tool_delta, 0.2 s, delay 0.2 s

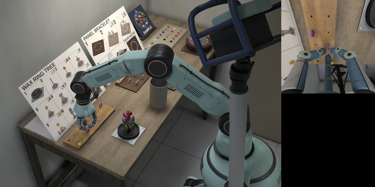R -237 1118 1076, -1 100 1, 51 1 -86, 13, tips 0 -14 146, 12 7 146, -13 7 146. Base. Camera 1186, 1 65 76, 100 -1 0

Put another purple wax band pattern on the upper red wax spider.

R500501529499498499499i500500500m500500500
